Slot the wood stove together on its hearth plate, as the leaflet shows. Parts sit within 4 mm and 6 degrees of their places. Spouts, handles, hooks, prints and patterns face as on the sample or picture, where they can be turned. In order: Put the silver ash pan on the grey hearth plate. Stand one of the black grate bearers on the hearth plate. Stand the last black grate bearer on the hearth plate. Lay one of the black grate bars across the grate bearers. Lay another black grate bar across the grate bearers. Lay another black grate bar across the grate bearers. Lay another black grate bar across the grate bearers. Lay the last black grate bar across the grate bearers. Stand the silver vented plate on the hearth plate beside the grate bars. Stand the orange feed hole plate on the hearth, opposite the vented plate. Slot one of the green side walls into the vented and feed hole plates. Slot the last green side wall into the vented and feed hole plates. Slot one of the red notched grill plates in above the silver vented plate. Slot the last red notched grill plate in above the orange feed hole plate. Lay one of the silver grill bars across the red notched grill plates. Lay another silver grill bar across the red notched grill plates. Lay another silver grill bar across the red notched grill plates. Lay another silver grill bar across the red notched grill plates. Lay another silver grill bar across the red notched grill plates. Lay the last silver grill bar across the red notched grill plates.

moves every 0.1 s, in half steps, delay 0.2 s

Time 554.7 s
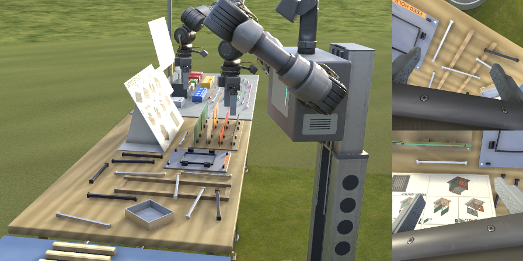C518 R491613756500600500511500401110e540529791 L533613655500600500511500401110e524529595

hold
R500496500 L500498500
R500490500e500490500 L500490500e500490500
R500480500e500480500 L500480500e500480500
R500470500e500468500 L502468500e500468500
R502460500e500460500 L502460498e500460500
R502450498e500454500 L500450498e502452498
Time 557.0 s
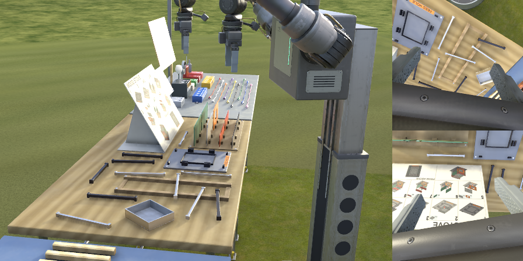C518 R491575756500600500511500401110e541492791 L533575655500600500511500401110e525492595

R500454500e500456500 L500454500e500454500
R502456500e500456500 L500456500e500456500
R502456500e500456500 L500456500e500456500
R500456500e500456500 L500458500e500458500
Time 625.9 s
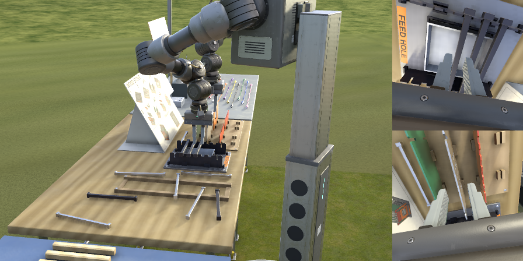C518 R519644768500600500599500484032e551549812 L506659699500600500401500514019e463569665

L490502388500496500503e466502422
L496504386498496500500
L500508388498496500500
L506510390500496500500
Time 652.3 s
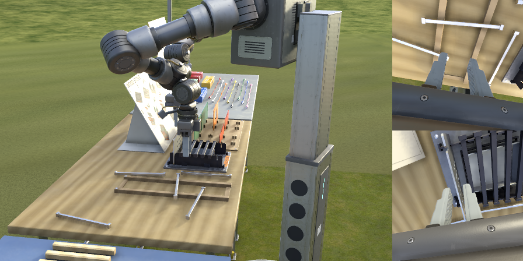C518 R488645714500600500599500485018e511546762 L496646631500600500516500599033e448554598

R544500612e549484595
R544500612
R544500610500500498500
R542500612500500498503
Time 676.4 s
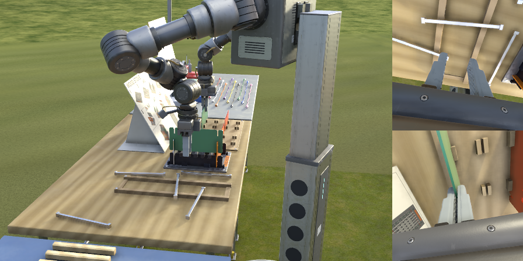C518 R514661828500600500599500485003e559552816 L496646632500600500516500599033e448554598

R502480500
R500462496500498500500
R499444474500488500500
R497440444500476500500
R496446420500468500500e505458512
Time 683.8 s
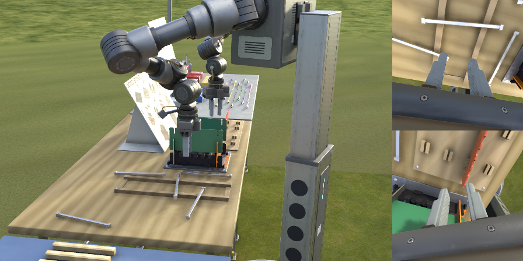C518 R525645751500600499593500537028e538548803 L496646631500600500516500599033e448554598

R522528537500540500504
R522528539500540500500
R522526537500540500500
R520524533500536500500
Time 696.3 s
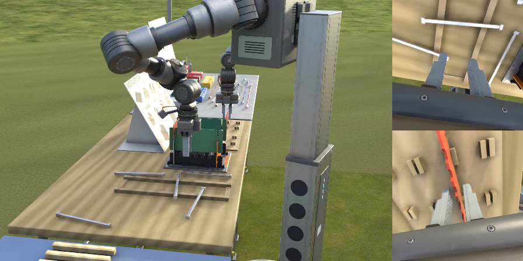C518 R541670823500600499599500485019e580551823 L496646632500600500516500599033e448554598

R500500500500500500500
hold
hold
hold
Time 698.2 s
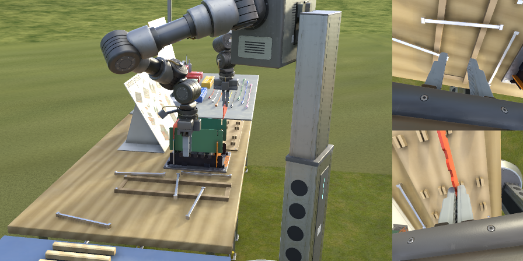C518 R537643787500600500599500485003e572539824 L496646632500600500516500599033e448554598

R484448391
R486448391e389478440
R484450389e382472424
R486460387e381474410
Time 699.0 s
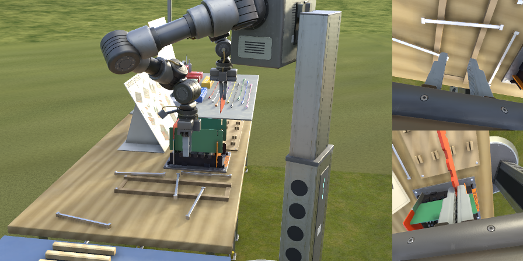C518 R532625743500600500599500485003e529531798 L496646632500600500516500599033e448554598

R486500381e435508375
R486506389e451514380
R489512400e466520396
R492512426e480518423
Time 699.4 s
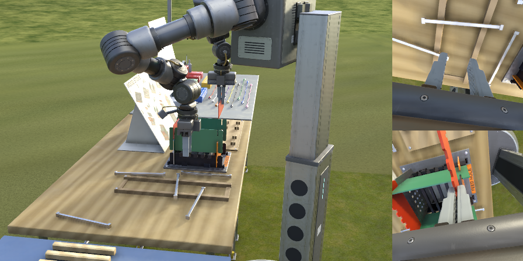C518 R529624719501600500599500485003e512530771 L496646631500600500516500599033e448554598

R493510450e489514449
R497506474e495508476
Re498500492
hold
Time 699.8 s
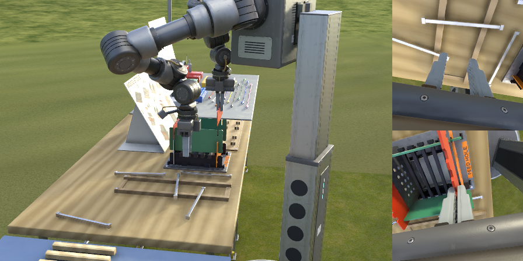C518 R527626702500600501599500485003e507533754 L496646631500600500516500599033e448554598

hold
hold
R504510502
R506522502
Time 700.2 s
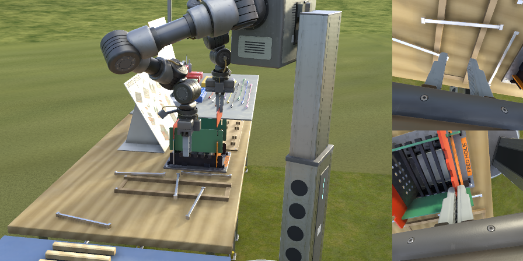C518 R527627701500600500599500485003e507534753 L496646632500600500516500599033e448554598

R504530502
R502530500
R500530500
R500530500
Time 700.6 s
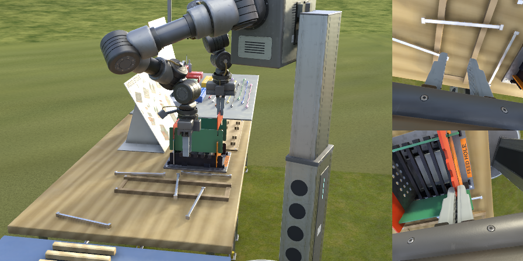C518 R527631701500600500599500485003e507537753 L496646631500600500516500599033e448554598

R502530500
R502530500
R500524500
R500518502
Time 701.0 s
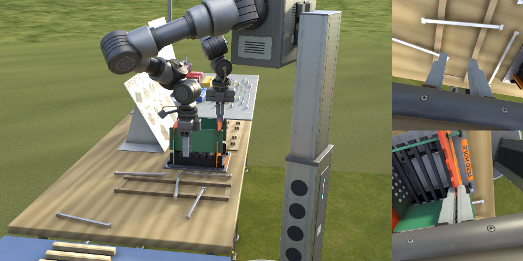C518 R527636701501600500599500485003e508543753 L496646631500600500516500599033e448554598

hold
R500502500
hold
hold
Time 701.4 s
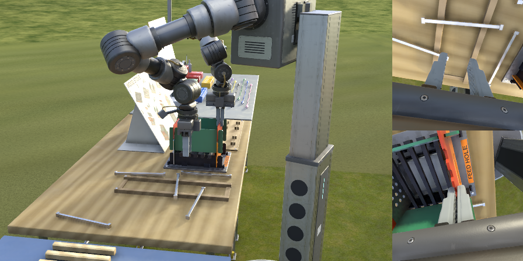C518 R528641701501600500599499485003e509547753 L496646632500600500516500599033e448554598

hold
R500500500500500500515
hold
hold
hold
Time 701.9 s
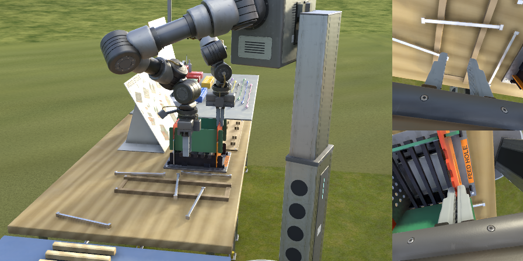C518 R527641701500600500599500485003e509547753 L496646632500600500516500599033e448554598

hold
hold
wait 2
R502484500 L505508512
R500466502 L509516528
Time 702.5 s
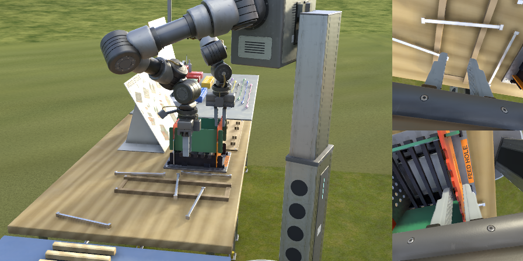C518 R527641701500600500599500485018e509547753 L496646631500600500516500599033e448554598

R494448508 L516528545
R489442523498500500503e497442520 L521538559
R475456549 L526546573
R460478576500500500505 L530552580
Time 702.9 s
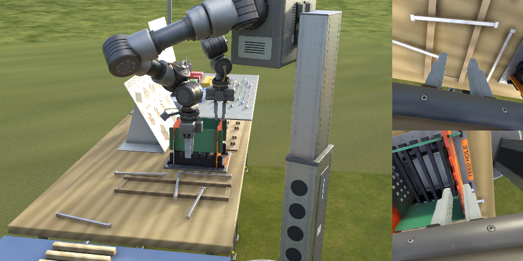C518 R527634702500600500599500485018e508542754 L498650638500600500516500599033e447557606

R453500593 L530552582
R449510599 L528552583
R451522595 L526546573
R453532591500500500504 L523540561
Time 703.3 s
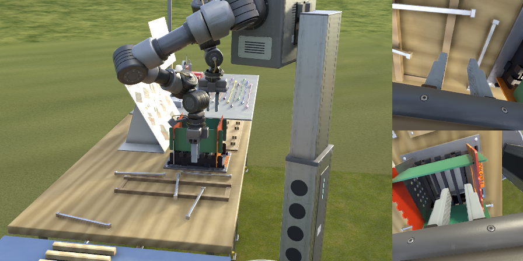C518 R519630717500600500599500485023e511534769 L504660654500600500516500599033e451568625

R455546587e539518560 L518530545
R456556582 L512520531
R458564580 L505510516
R460566576500500500504
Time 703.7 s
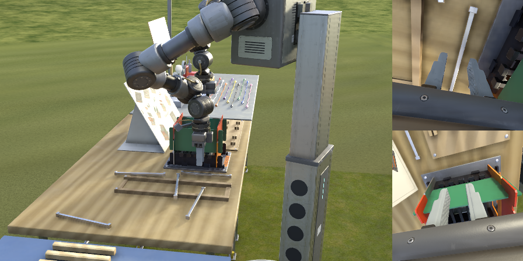C518 R509637736501600500599499485027e520535785 L508668665500600500516500599033e456575638

R460568576 L500500500
R458568576
R458566578
R460564576500498502503e520550505
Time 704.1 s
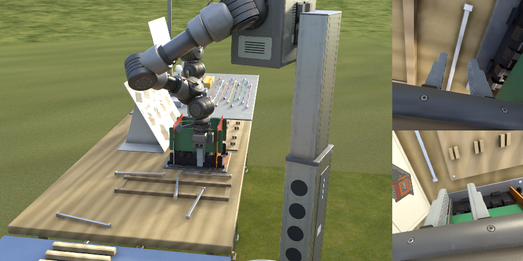C518 R500651751501600499599499485031e526543791 L509669667500600500516500599033e457576639

R464562570
R469554560
R474540545
R484526531
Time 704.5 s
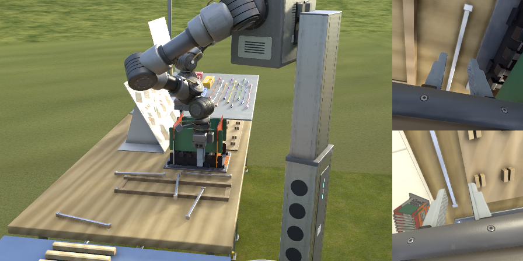C518 R492664766501600499599499486034e529552792 L509669667500600500516500599033e457576639

R493512514
hold
hold
R500500498
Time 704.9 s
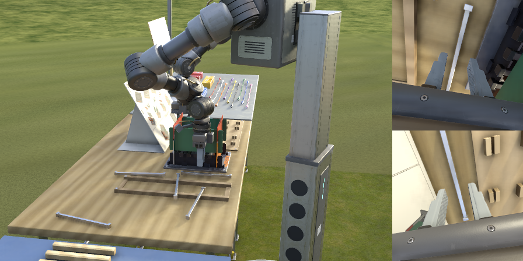C518 R489669771500600499599500486034e529556790 L508669667500600500516500599033e457576639

hold
L500510500500500500493
L500528498e506512496
L500542498500498500491
L500544498
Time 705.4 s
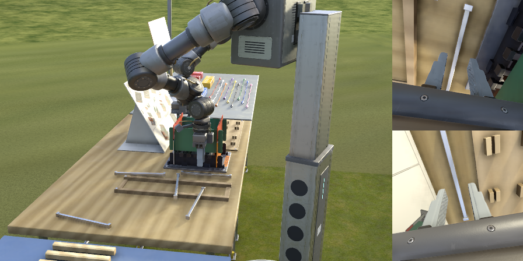C518 R489669771500600499599500486034e529556790 L509669667500600500516500599033e457576639

L500538500
L500530500
L500518500
hold
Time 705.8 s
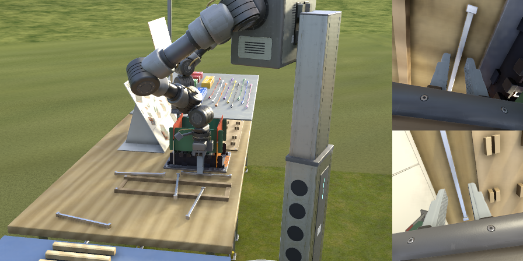C518 R489669771500600499599500486034e529556790 L508677666500600500515500599024e460580637

hold
hold
L502500500500500500476
hold
hold
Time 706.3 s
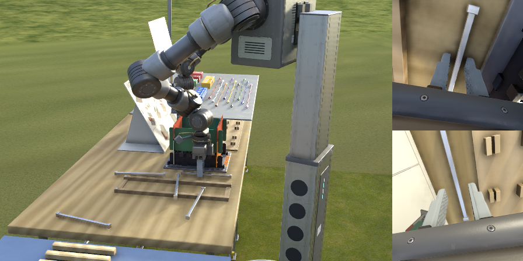C518 R489669771500600499599500486034e529556790 L508680666500600500515500599024e460581636

hold
hold
hold
hold
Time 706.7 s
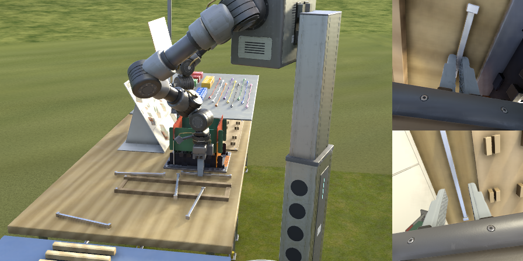C518 R489669771500600499599500486034e529556790 L509680666500600500515500599007e460581636

hold
L500482500
L500464500
L498440502
L496424504
L492410508e474442541
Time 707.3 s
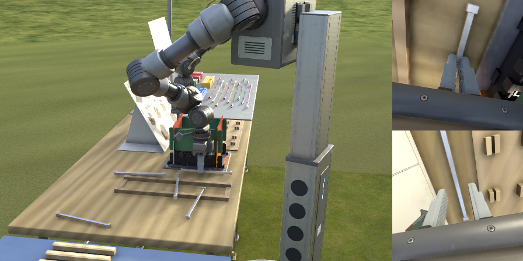C518 R489669771500600500599500486034e529556790 L509675666500600500515500599007e459580637

L489400515
L485394519e472406568
L483394523e474394570
L481396525e479386565
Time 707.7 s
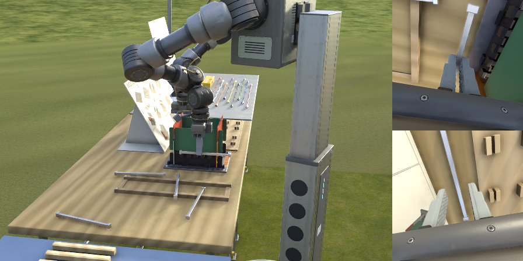C518 R489669771500600500599500486034e529556790 L507657668500600500515500599007e454569643

L482398531e485374561
L476410545e491378549
L469428564e496400530
L470458584e503440524
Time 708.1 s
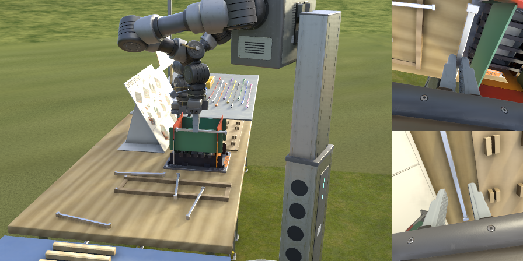C518 R489669771500600499599500486034e529556790 L503636674500600500515500599007e450547656

L477484599e514470535
L492498609
L506502610
L519506597
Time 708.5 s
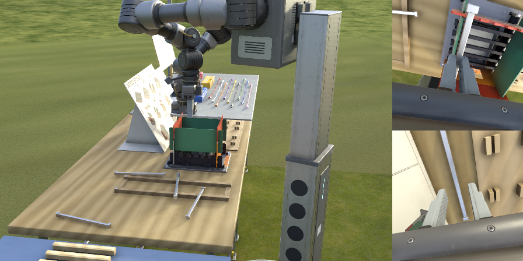C518 R489669771500600500599500486034e529556790 L498629691500600499515501599007e450533663

L527512583
L525514559
L518512539
L509506520
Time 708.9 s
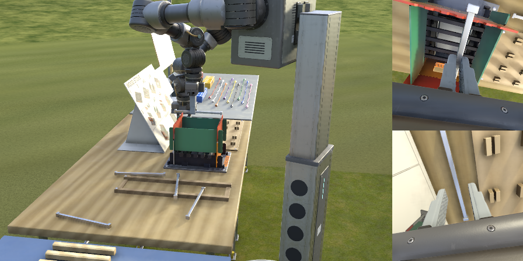C518 R489669771500600499599500486034e529556790 L501631710500600499515501599007e458534676

hold
hold
hold
hold
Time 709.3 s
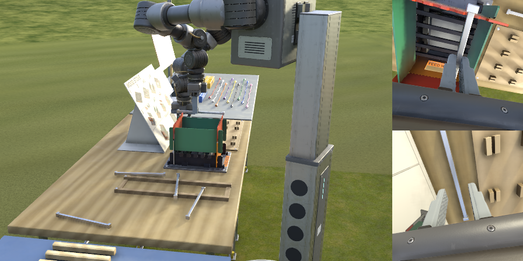C518 R489669771500600499599500486034e529556790 L503632714500600500515500599007e461535680

L500508500
L500518500
L502526498
L502526498
L500520500
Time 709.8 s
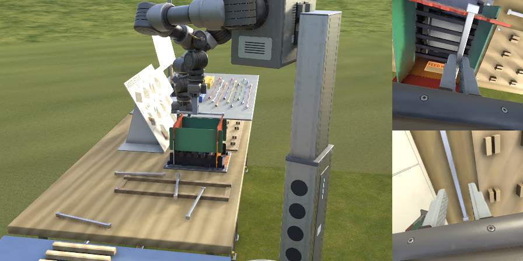C518 R489669771500600499599500486034e529556790 L503634714500600500515500599007e461537680

L500514500
hold
L500502500
hold
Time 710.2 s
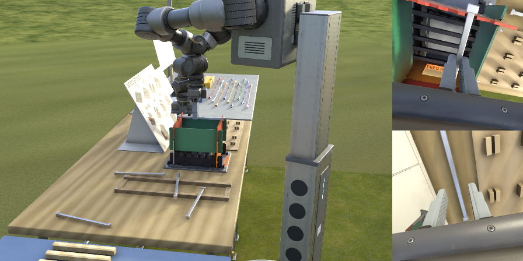C518 R489669771500600499599500486034e529556790 L503638714500600500515500599007e462540680

hold
L500500500
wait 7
L500500500500500500510
L500500500500500500505
hold
hold
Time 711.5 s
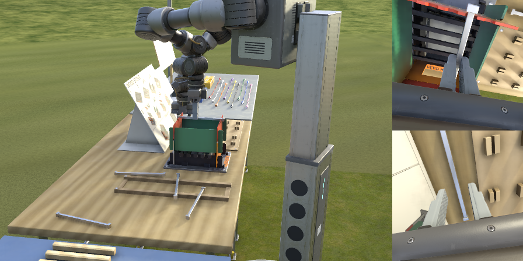C518 R489669771500600499599500486034e529556790 L503638714500600500515500599007e462540680

hold
hold
L500482500
L498466496500500500503
L481454483500498500500
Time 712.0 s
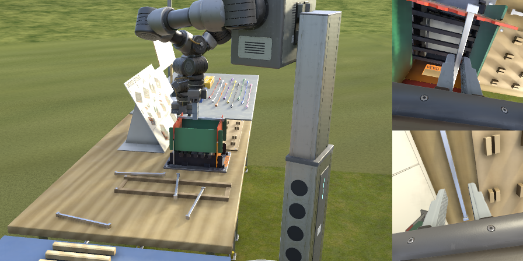C518 R489669771500600499599500486034e529556790 L503638714500600500515500599012e462540680

L462456464500498500506
L439470443500496500500
L422488428500494500503
L416500420500494500500
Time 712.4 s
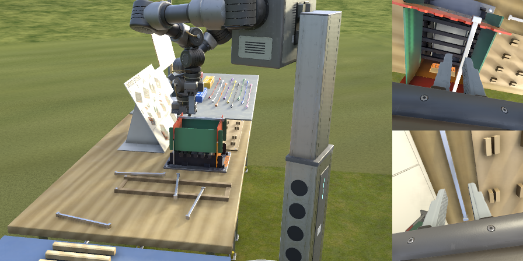C518 R489669771500600499599500486034e529556790 L498629709500600500514500599018e458534676

L414504421500494500504e450488397
L416508422500494500500e458490396
L416516424e466500396
L424538430500496500500e477520405
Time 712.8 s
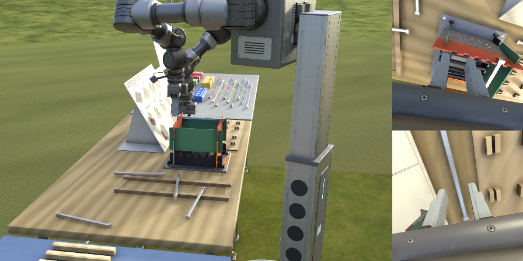C518 R489669771500600500599500486034e529556790 L481629694500600500510500600025e447532656

L435564437500496500505e486536419
L441582447500496500500
L447590453500496500500
L449594455
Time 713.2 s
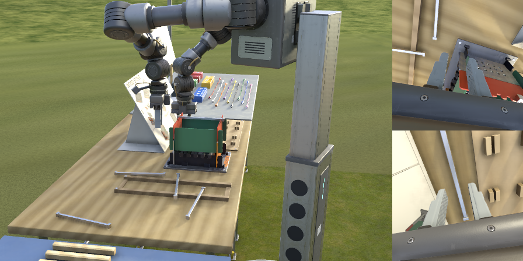C518 R489669771500600500599500486034e529556790 L467639680500600500507500600030e442534637

L451592455500496502503
L456588456
L462576464
L471558474500498500500
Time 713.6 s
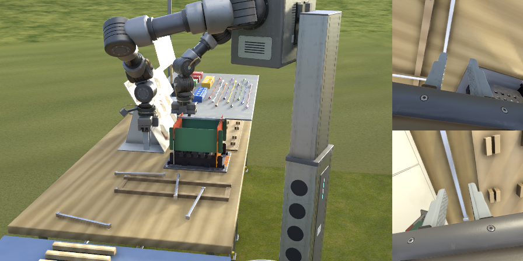C518 R489669771500600499599500486034e529556790 L456657671500600500504500600033e443546627

L479538483e506520494
L490520493e502508500
Le500500502
L500500500
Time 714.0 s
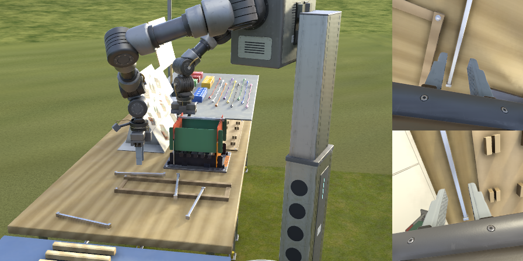C518 R489669771500600500599500486034e529556790 L451668665500600500503500600033e445554623

hold
hold
L500518500500500500493
L500536502500500500491
L502546502e514540505
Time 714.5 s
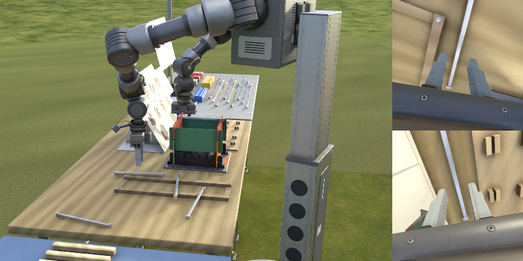C518 R489669771500600500599500486034e529556790 L451669665500600500503500600033e445554624

L500542502e516542497
L500534500
L500524500
L500514500
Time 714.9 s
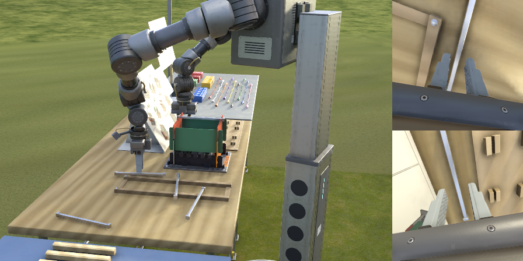C518 R489669771500600499599500486034e529556790 L451676666500600500504500600024e447561625

hold
hold
L500498500500500500476
hold
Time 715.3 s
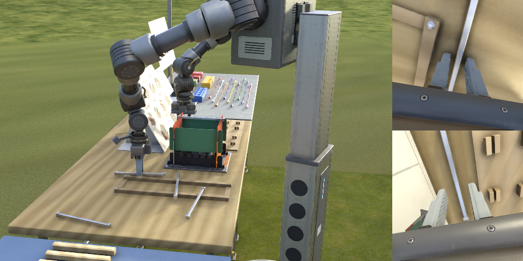C518 R489669771500600499599500486034e529556790 L451680666500600500504500600024e448564625

hold
hold
hold
hold
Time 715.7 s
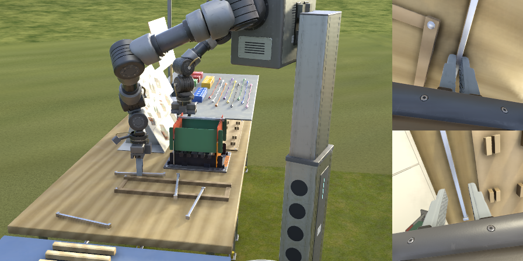C518 R489669771500600500599500486034e529556790 L451680666500600500504500600008e448563625

L500484498
L500464500
L504442504
L513426509
L523414517
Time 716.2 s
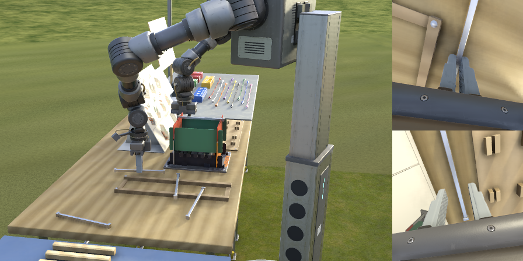C518 R489669771500600499599500486034e529556790 L451675666500600500503500600007e447561624

L535410524500502500500
L542406530
L544402532500502500500e487444527
L544402532500504500500e488436535
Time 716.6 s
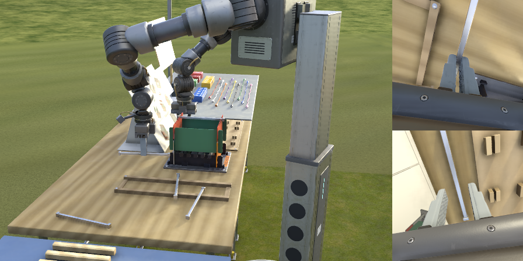C518 R489669771500600500599500486034e529556790 L456658669500600500504500600007e444552622

L546404534
L552412537498504498500
L560422543
L571446554498504500500
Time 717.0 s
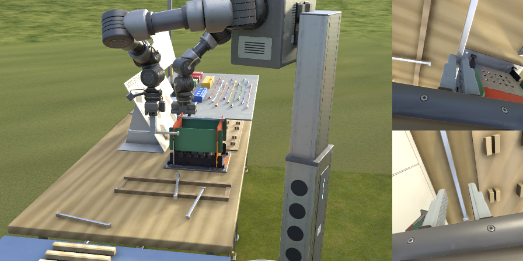C518 R489669771500600499599500486034e529556790 L465639676499600501506499600007e441540628

L581468562500506500500
L590486565500506500500
L590494565500504498500e538490614
L592498565500506498500e546484618
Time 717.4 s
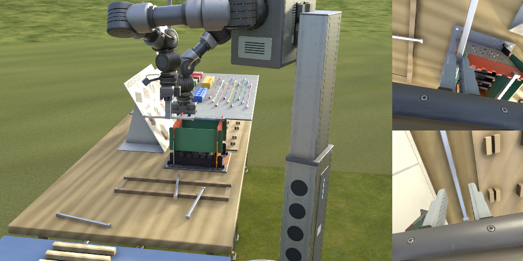C518 R489669771500600500599500486034e529556790 L479629687499600500509500600007e443534643

L588500563500506500500e552492609
L583506558500506500500e553510593
L571512550e550518575
L552514537e539516554
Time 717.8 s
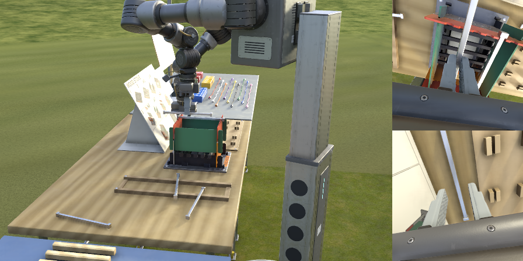C518 R489669771500600499599500486034e529556790 L497629700500600500513500599007e452533666

L533512524502502500500
L517506511
hold
hold
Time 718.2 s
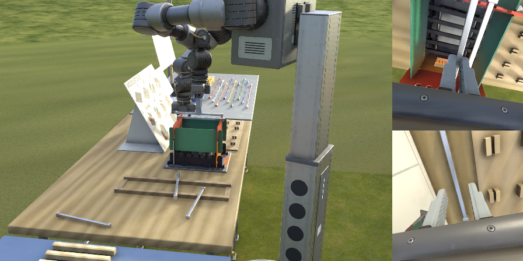C518 R489669771500600499599500486034e529556790 L507632707500600500515500599007e460536678

L500500500
hold
L502504500
L502514500
